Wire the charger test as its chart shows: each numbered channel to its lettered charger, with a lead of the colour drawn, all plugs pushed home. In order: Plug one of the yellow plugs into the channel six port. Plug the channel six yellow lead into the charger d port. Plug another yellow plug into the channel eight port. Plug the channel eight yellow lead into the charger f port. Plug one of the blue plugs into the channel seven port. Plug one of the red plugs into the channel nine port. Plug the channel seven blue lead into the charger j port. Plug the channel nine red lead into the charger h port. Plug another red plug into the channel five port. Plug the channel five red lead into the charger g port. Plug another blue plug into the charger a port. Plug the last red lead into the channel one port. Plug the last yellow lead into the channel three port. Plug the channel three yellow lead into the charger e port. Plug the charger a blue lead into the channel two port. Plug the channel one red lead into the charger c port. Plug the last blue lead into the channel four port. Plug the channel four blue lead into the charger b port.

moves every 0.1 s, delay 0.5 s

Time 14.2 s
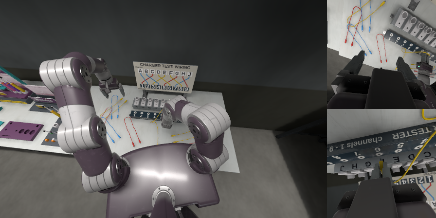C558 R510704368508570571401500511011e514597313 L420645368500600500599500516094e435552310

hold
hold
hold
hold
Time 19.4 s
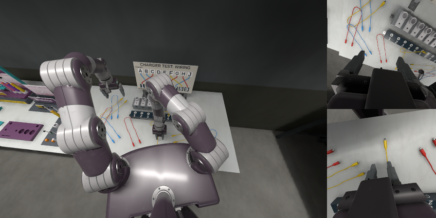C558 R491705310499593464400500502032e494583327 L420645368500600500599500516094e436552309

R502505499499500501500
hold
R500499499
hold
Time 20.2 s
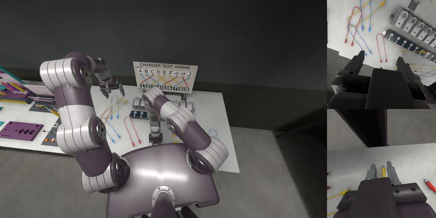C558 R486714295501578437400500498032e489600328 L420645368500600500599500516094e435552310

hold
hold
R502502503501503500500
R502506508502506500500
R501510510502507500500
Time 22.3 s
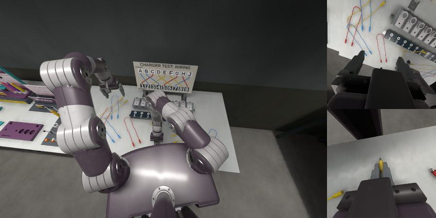C558 R486723300495580440400500508011e493608331 L420645368500600500599500516094e435552310

R500462527514498502500
R499469547522498503500
R498478555527496504500
R498485556529495503500
R498488555529496502500
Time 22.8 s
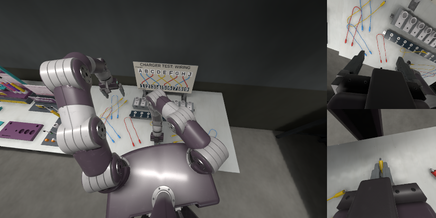C558 R486718301495582442400499507011e493599330 L420645368500600500599500516094e435552309

R498488553529496502500
R499487551529496502500
R500486549529496501500
R500485550529497500500
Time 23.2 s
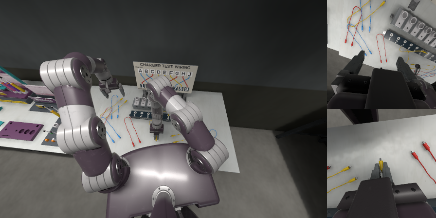C558 R486706322492596473400492502011e497581328 L420645368500600500599500516094e435552310

R499484552530498501500
R499483555530499501500e514520482 Le500501502
R499482557530501500500
R498484560529502500500
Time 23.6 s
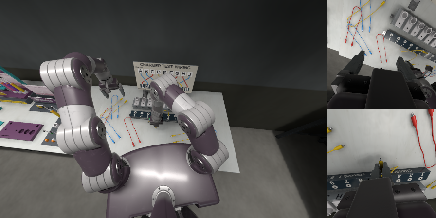C558 R485701345489598514401490492011e505579318 L420645368500600500599500516094e435552309

R498488560527503500500
R499502543519503500500
R500515521510501500500
R501513507505500500500
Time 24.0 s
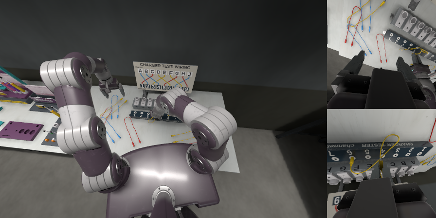C558 R484695369488583554401495486011e511587311 L420645368500600500599500516094e435552310

R501504501
hold
hold
R499502499
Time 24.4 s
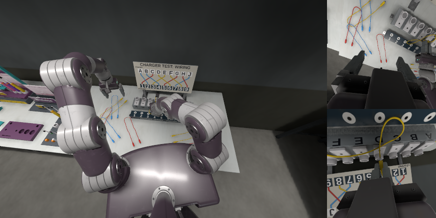C558 R484694390492563578401500490011e510601315 L420645368500600500599500516094e435552309

R499506499
R500507499
R500505499
R501506498
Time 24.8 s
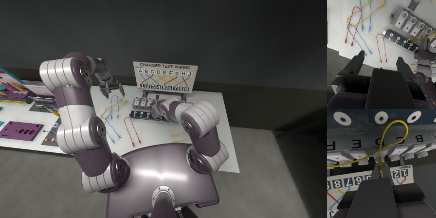C558 R484696391492560579401500489011e509603315 L420645368500600500599500516094e435552310

R502507498
R502509497
R502511497
R502512497
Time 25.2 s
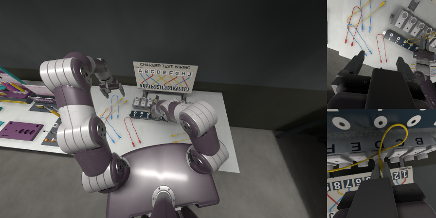C558 R483699391492560579401500490011e509605316 L420645368500600500599500516094e435552310

R502512497
R502509497
hold
hold
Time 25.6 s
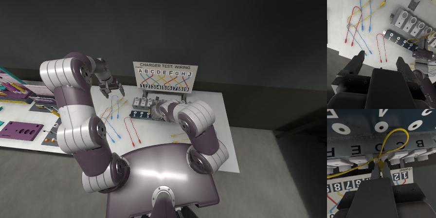C558 R483701392492559581401500490011e508608316 L420645368500600500599500516094e435552310

R501504498
R501500498
R500499499
R500499499499500500517
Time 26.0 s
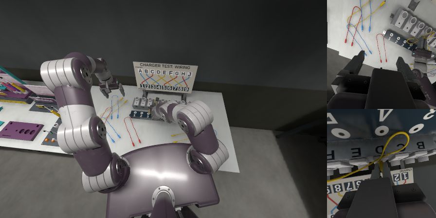C558 R483702392492558581401500490011e508609317 L420645368500600500599500516094e435552311

hold
hold
R501499499
R502497497
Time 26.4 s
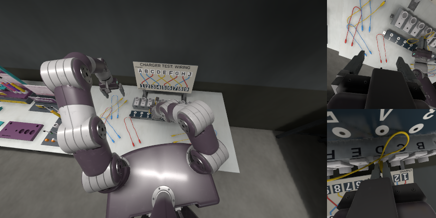C558 R483702391492560579401501490011e508608316 L420645368500600500599500516094e435552310

R503485486498500500500
R505474473493500500500
R513474464484503500500
R520479462478505501500
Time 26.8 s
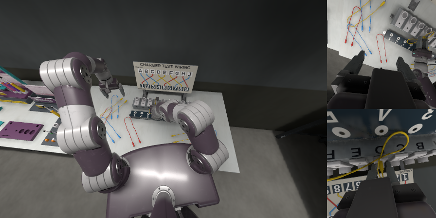C558 R483702391492560579401501489028e508608316 L420645368500600500599500516094e435552310

R514488475484503501500e503464505 Le500502501
Re493482513 Le501502501
Re489491515 Le500501499
Re489492515 Le500501499
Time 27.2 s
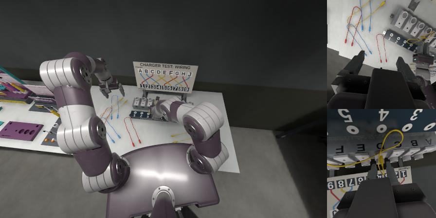C558 R486693381493570572400499491028e511593312 L420645368500600500599500516094e435552310

Re489492514 Le500502500
R501498498e490493513 Le500502500
hold
hold
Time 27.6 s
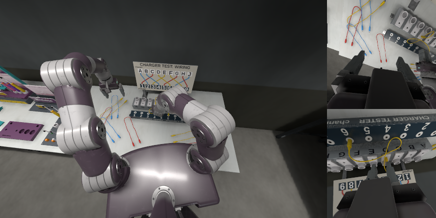C558 R489691375494579561400497494028e509582315 L420645368500600500599500516094e435552310

hold
hold
R504499494497502500504
R514497480486506501500
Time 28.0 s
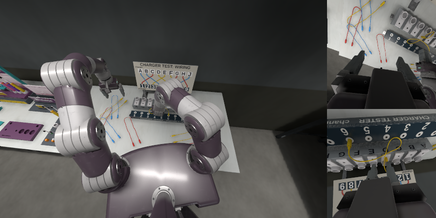C558 R489690375494579561400497494028e506580320 L420644368500600500599500516094e435552309

R523496468476509503500
R526497464473512504500
R524499467474513504500
R518500473479511504500
R513501479484510504500
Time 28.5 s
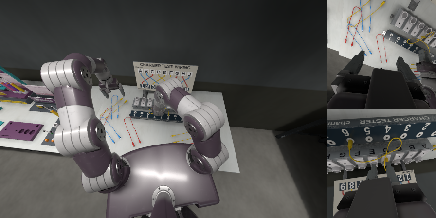C558 R491690373496582557400497497032e508576320 L420645368500600500599500516094e435552309

R512501480485510505500e503497512 Le499497503
R515502476483512506500
R522503466477518507500
R523504466477521509500
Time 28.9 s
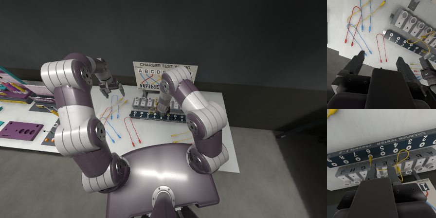C558 R500689359497597524402493516032e512567327 L420644368500600500599500516094e435553310

R519505469478522512500
R516508471479523513500
R514511474481525513500
R512515476484526514500
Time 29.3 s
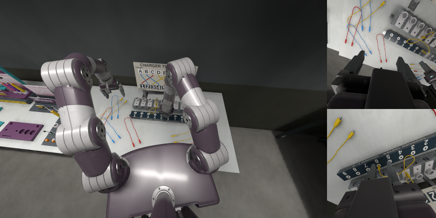C558 R506691349491600501407491535032e520567331 L420646368500600500599500516094e436552309

R511519478486526514500
R511523481488527514500
R510527484489527515500
R507530489492522512500
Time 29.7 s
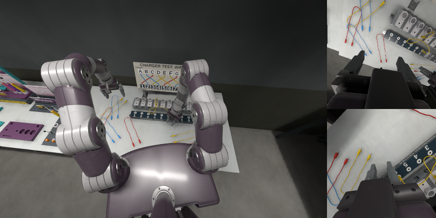C558 R514694337469592476426492567032e536574338 L420646368500600500599500516094e435552310

R503531495496513506500
R501523498499505502500e515532523 Le500502501
R500510499
hold
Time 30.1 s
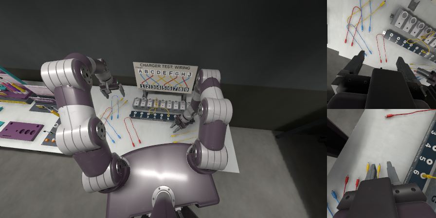C558 R518703328440576477461497592032e557593341 L420645368500600500599500516094e435552310

R499501496
hold
hold
hold
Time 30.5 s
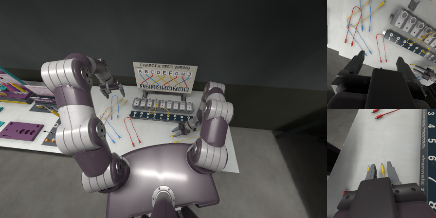C558 R520714327429569483477500597032e564607346 L420645368500600500599500516094e435553310

R500506500500500499500
R500514500500500498500
R500516499
R501515498
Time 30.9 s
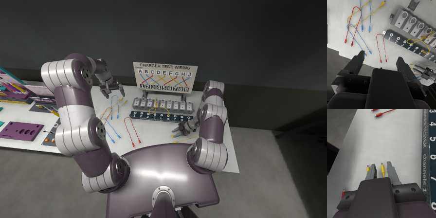C558 R520715326429569484477499597032e564607346 L420645368500600500599500516094e435553310

R501511498
R500506499
R500502500
R500501500
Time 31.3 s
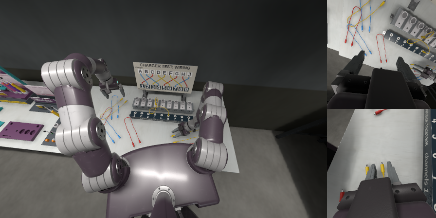C558 R520719326431570483477500597032e564611346 L420645368500600500599500516094e435553309

hold
hold
R500500499500500499468
hold
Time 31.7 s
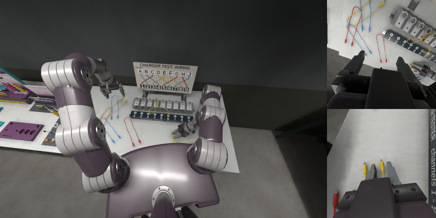C558 R520723326431570483477500597032e564615346 L420645368500600500599500516094e435553310

hold
hold
R499500498
hold
hold
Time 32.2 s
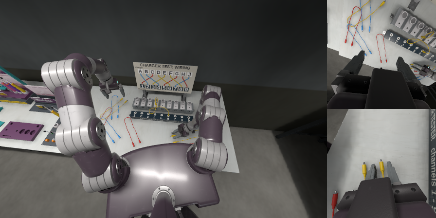C558 R520724326431571484477500597013e563615346 L420645368500600500599500516094e435553310

R500484499503498501500
R501468501507495501500
R504468507516489503500
R507475513526482505500
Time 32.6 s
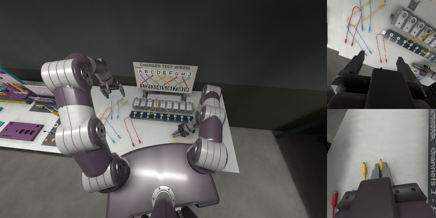C558 R520724326431571484477500597011e563615346 L420645368500600500599500516094e435553310

R509482517530479504500
R511487519530478503500
R511490518530478502500
R510491518530478501500
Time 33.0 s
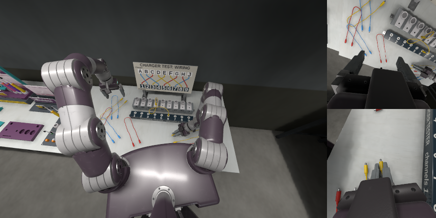C558 R521715327432571486471491595011e565605346 L420645368500600500599500516094e435553309

R510493517530478500500
R510493516530478499500
R510494516530478498500
R510494516530478497500
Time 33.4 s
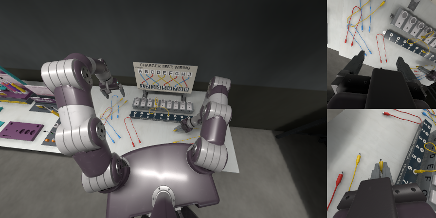C558 R525708335431572496445451568011e569597344 L420645368500600500599500516094e435553310

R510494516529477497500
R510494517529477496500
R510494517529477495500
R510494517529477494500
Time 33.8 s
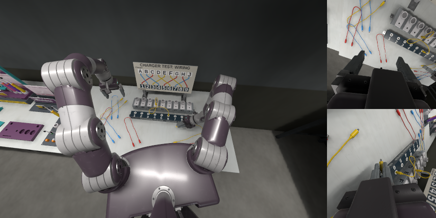C558 R530705343431572506429431518011e572594342 L420645368500600500599500516094e435553310

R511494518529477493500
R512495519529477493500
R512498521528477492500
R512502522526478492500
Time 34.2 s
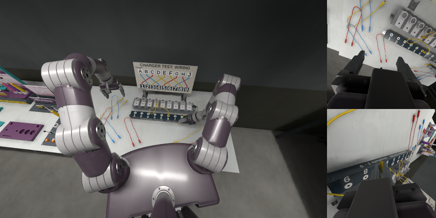C558 R534703350432572514429441462012e574592340 L420645368500600500599500516094e435553310

R507510516519485495500e499516496 Le500501500
R501518507510492497500e494523492 Le499501501
R498513501504497498500e495515494
Re497505498 Le500501500
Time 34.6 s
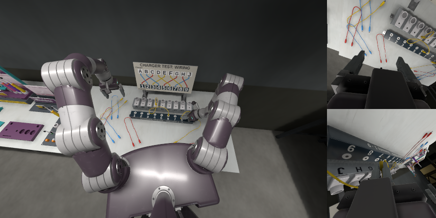C558 R540701359433571522447475419011e575591339 L420645368500600500599500516094e435553310

hold
hold
hold
R500500499
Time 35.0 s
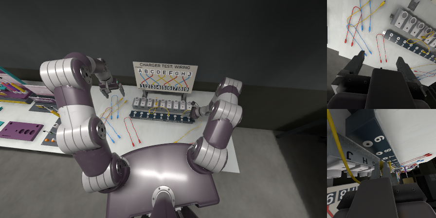C558 R542705365434570525464499407011e574597337 L420644368500600500599500516094e435552309

R500501499500500499500
R500501499499500497500
R500502499499500495500
R499503499499500496500
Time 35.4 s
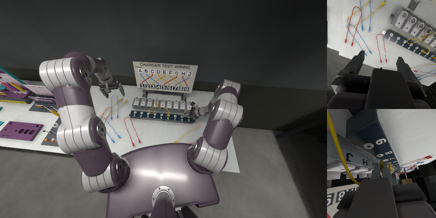C558 R542705365434571526463500407011e574597336 L420644368500600500599500516094e435551309

R500504499
R500505499
R500505499
R500506499
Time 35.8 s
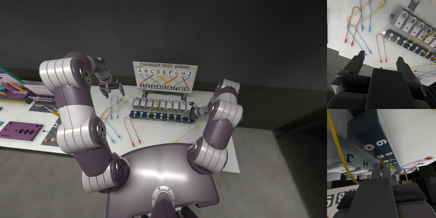C558 R542706365437574525464500407011e573596337 L420644368500600500599500516094e435552309

R500507498500500499500
R499508498
R499510498
R499510498
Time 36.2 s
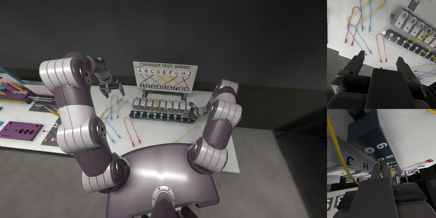C558 R542709365438574524464500407011e572598337 L420644368500600500599500516094e435552309

R500508498
hold
hold
R500503498
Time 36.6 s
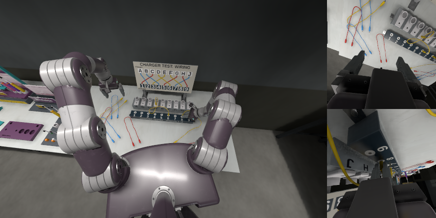C558 R542711366438574525463501407011e573601338 L420644368500600500599500516094e435552310

R500500498
hold
R500499498499499499517
hold
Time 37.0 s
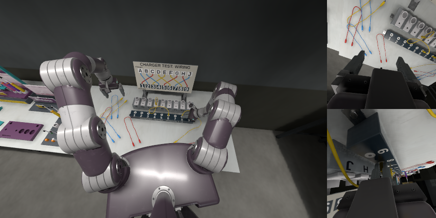C558 R542711366437574525464501407011e573601338 L420644368500600500599500516094e435552310

R500500498500500500500
hold
hold
hold
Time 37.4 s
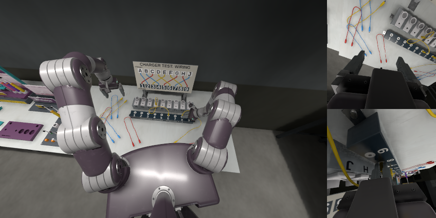C558 R542711365438575524464500407011e572600337 L420644368500600500599500516094e435551309

R502496499
R508485496498502500500
R513473492495505501500
R510470485487512504500
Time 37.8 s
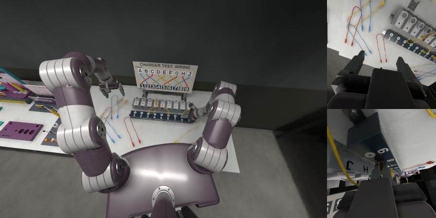C558 R542711365438575524464500407028e572601338 L420644368500600500599500516094e435551309

R503473478478519506504
R495480475473522506500
R488486473472522506500
R485491472472521506500
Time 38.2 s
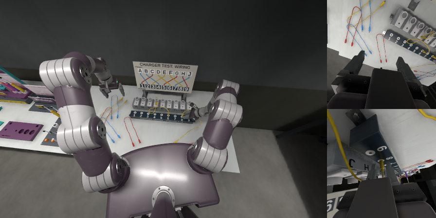C558 R545705363439575524460497408028e574594335 L420644368500600500599500516094e435551309

R485494472472520505500
R485497472471520504500
R486498473471520503500
R487498474471520501500
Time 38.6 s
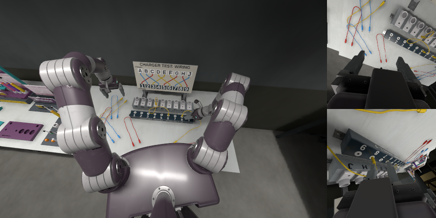C558 R544696354438577515436462433032e575584334 L420644368500600500599500516094e435552310

R487499474471520500500
R486500473471519499500
R486501473471518497500
R487503473471518495500
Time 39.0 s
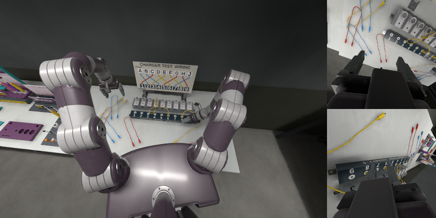C558 R538695342436577502425437478032e573582335 L420644368500600500599500516094e435552310

R487506473471518494500
R487510473471517493500
R487515473471516492500
R488522474472516490500
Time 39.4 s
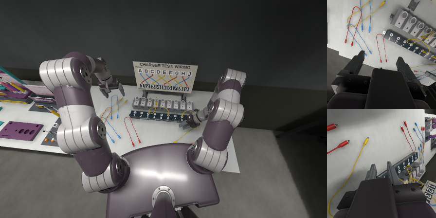C558 R532695330435575487425441530032e570583337 L420644368500600500599500516094e435552309

R491528478474514489500
R495529486483509492500
R498526494493504496500
R500515498
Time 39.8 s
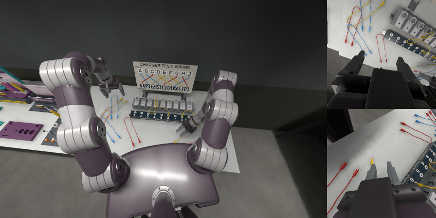C558 R526700319437572470434471570032e565590342 L420644368500600500599500516094e435552310

R501504500500501499500
R500499500
hold
R500500499
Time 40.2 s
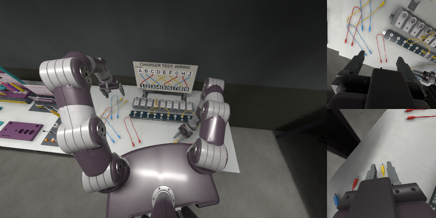C558 R523713312440569460444499583032e561605345 L420644368500600500599500516094e435552309

R500506500
R501513500501500499500
R501515500
R500514499
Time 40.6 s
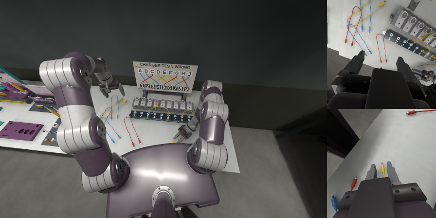C558 R523714313440570460444500583032e561605346 L420644368500600500599500516094e435552310

R500510499
R500506499
R500503500
R500501499
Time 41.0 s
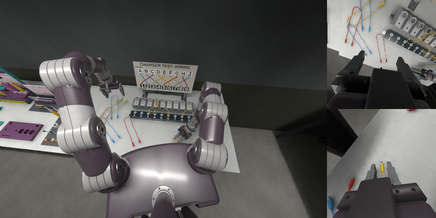C558 R524719313441570460444500583032e561610345 L420644368500600500599500516094e435552309

R500500499
hold
R500500499500500500468
hold
